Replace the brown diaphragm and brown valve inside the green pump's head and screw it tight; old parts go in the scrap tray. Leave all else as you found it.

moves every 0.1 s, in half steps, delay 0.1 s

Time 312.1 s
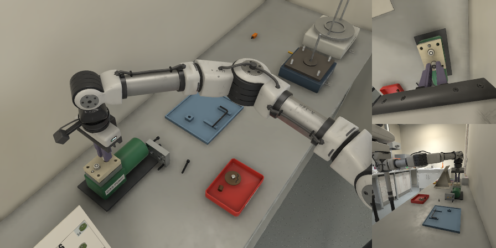C548 R450682385500600500422500562012e538634405

R500508500
R500506500
R500506500
R500512500
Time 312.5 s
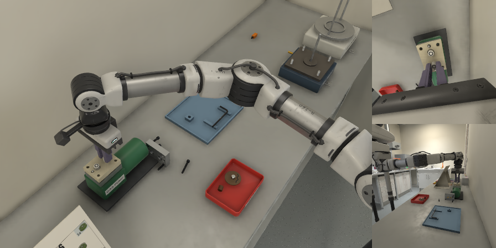C548 R450684386500600500422500562012e538635406

R500516500
R500520500
R500518500
R499522498
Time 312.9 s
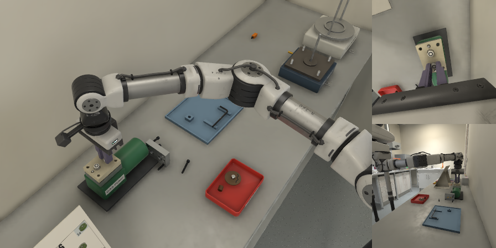C548 R451685386499600500422499562012e538636406

R499526498
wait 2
R500518500500500497510
R500510500500500497507
R500506500
